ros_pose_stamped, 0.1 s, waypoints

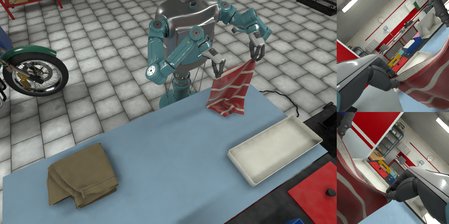R 523 -116 320, 34 6 -94, 92 16 35, 0, tips 13 37 125, 21 45 124, 2 47 125. L 525 122 322, 34 -6 -94, -92 17 -34, 0, tips 15 -36 125, 22 -50 126, 2 -49 125. Base. Camera 1022 -659 956, -53 27 -81, 48 88 -2
right_pose: {position: {x: 0.5227, y: -0.1165, z: 0.3203}, orientation: {x: 0.635, y: 0.752, z: 0.134, w: 0.115}}
right_gripper: {position: 0.0000}
right_thumb: {thumb_x: 0.0127, thumb_y: 0.0370, thumb_z: 0.1252}
right_index: {index_x: 0.0208, index_y: 0.0448, index_z: 0.1237}
right_middle: {middle_x: 0.0024, middle_y: 0.0474, middle_z: 0.1252}
left_pose: {position: {x: 0.5246, y: 0.1217, z: 0.3222}, orientation: {x: -0.630, y: 0.757, z: -0.133, w: 0.111}}
left_gripper: {position: 0.0000}
left_thumb: {thumb_x: 0.0150, thumb_y: -0.0356, thumb_z: 0.1250}
left_index: {index_x: 0.0219, index_y: -0.0499, index_z: 0.1256}
left_middle: {middle_x: 0.0023, middle_y: -0.0486, middle_z: 0.1247}
base: {forward: 0.0000, left: 0.0000, turn_left: 0.000}

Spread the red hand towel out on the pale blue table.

right_pose: {position: {x: 0.5403, y: -0.1260, z: 0.3803}, orientation: {x: 0.627, y: 0.742, z: 0.184, w: 0.153}}
right_gripper: {position: 0.0009}
right_thumb: {thumb_x: 0.0182, thumb_y: 0.0690, thumb_z: 0.1107}
right_index: {index_x: 0.0185, index_y: 0.0286, index_z: 0.1155}
right_middle: {middle_x: 0.0050, middle_y: 0.0367, middle_z: 0.1196}
left_pose: {position: {x: 0.5422, y: 0.1122, z: 0.3822}, orientation: {x: -0.621, y: 0.746, z: -0.186, w: 0.153}}
left_thumb: {thumb_x: 0.0192, thumb_y: -0.0677, thumb_z: 0.1107}
left_index: {index_x: 0.0183, index_y: -0.0288, index_z: 0.1150}
left_middle: {middle_x: 0.0046, middle_y: -0.0400, middle_z: 0.1199}
base: {forward: 0.0002, left: -0.0001, turn_left: 0.000}
